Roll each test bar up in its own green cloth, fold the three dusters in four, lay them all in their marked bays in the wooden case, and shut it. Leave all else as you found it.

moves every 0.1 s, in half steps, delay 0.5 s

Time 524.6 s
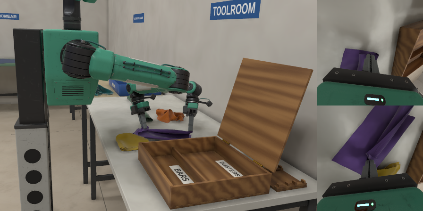C514 R480628620526592469559460430002e514554561 L539627611494588453499453412002e469565693

R494506519500514500500 L498506522500506504500
R494510527500516500500 L499508530500506504500
R493512529500514500500 L499510534500506502500
R492512527 L499512534
R494510525 L501512534
R496510522 L503512530
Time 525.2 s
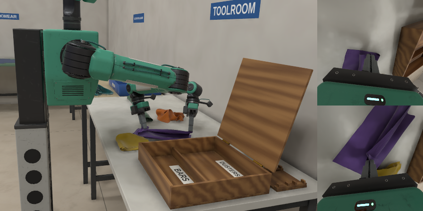C514 R480628621525591468557459428002e514554561 L538627612491588454497454411002e469565693

R495508516 L504510524e498498504
R495504509 L503504514e502496500
hold
hold
hold
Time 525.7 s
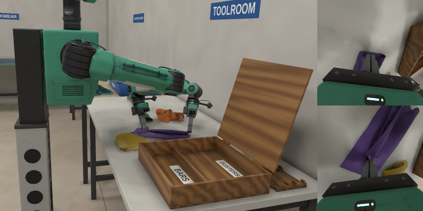C514 R480632629523591466551459424002e510558567 L539631621488588454495454412002e467567695

R496500500509504507510
R496500502519506512514
R498502502523508514500
R498502502526508516519
R498502502528504518500
R496500502530502517519
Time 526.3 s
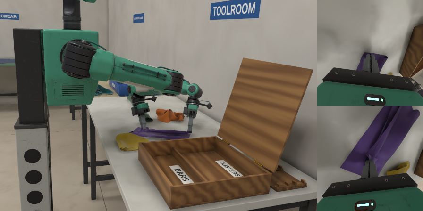C514 R479633631523591466551459424002e508558569 L539632624488588455495454411002e467566697

R496500500525500514500
R498500500521500512500
hold
R498500500504500502500
R498498500
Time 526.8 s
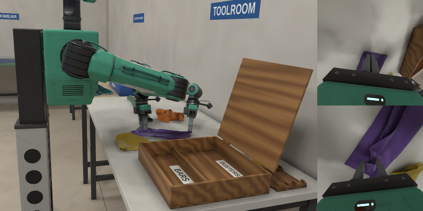C514 R479633632509599485550483415035e513562557 L539632624489588454495454411002e467566697

hold
hold
R500492496504500504500
R500484496509498505500
R501482494511498507500
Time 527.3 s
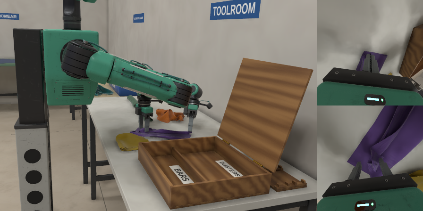C514 R479634632500600500551500414054e515565548 L539632624489588454495454411002e466566697

R501484494515498509497e509498465
R507486489519498510500
R511488483523498514497 L498498498
R516494474528498518500
R519494470530498517497
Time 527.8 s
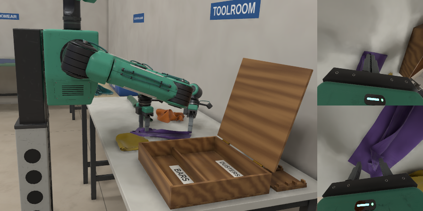C514 R479632632498600503551504414054e516565546 L539632624489588454495454412002e467566697

R520494472527498516500
R516494478521498512500
R507496487511500507500
hold
hold
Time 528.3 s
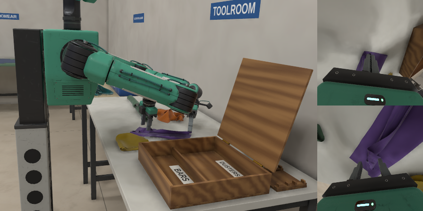C514 R481629629486597521551525418048e518567529 L539632624489588454495454412002e466566697

hold
hold
hold
R500502500491498495494
R498504500483496487488
